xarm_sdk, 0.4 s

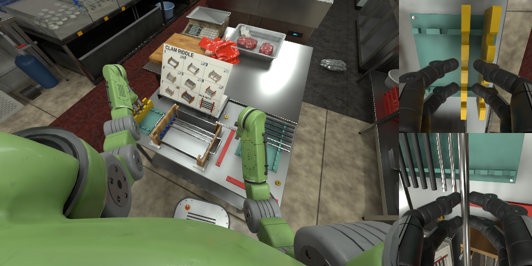R 513 -117 139, 37 -10 -93, -90 22 -38, 7, tips 18 -12 146, 18 11 146, -18 12 146, -18 -11 146. L 553 511 100, 0 0 -100, 24 97 0, 17, tips 18 17 146, 18 -17 147, -18 -17 147, -18 17 146. Base. Head 13 60. Camera 99 17 785, 49 11 -87, 23 -97 0
right.set_servo_cartesian([513.5, -117.0, 138.6, -157.7, -0.4, -104.0])
right.set_gripper_position(46)
right.move_thumb(18.4, -11.5, 146.0)
right.move_index(18.4, 11.2, 146.2)
right.move_middle(-18.4, 11.5, 146.0)
right.move_ring(-18.4, -11.2, 146.2)
left.set_servo_cartesian([553.2, 510.7, 99.5, 179.7, 0.2, 166.1])
left.set_gripper_position(117)
left.move_thumb(18.4, 16.8, 146.3)
left.move_index(18.4, -16.6, 146.7)
left.move_middle(-18.4, -16.5, 146.6)
left.move_ring(-18.4, 17.0, 146.2)
base.move(0.0, 0.0, 0.0)
head.move(13.1, 59.9)

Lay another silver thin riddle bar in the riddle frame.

right.set_servo_cartesian([500.7, -12.6, 136.1, -158.0, -0.2, -103.8])
right.set_gripper_position(0)
right.move_thumb(18.4, -2.5, 142.0)
right.move_index(18.4, -1.7, 140.2)
right.move_middle(-18.4, 0.4, 141.9)
right.move_ring(-18.4, 2.8, 140.2)
left.set_servo_cartesian([553.0, 510.9, 99.5, 179.8, 0.2, 166.1])
left.set_gripper_position(120)
left.move_thumb(18.4, 17.1, 146.4)
left.move_index(18.4, -16.9, 146.8)
left.move_middle(-18.4, -16.9, 146.7)
left.move_ring(-18.4, 17.2, 146.3)
base.move(0.1, 0.0, 0.0)
head.move(13.0, 59.7)
